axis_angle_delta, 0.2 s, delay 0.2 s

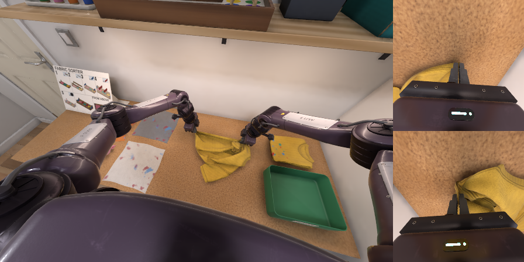R 595 -139 39, 14 17 -98, -99 1 -14, 4. L 598 156 39, 14 -17 -97, 99 -1 14, 2. Base. Camera 128 19 710, 57 15 -81, 26 -97 0

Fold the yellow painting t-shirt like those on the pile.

right position: 0.2 -0.1 -0.6; rotation: -0.59 0.74 0.33 0.1; gripper: 0.0
left position: 0.2 0.0 -0.9; rotation: 0.29 0.91 0.31 0.1; gripper: 0.0
base: 0.0 0.0 0.0
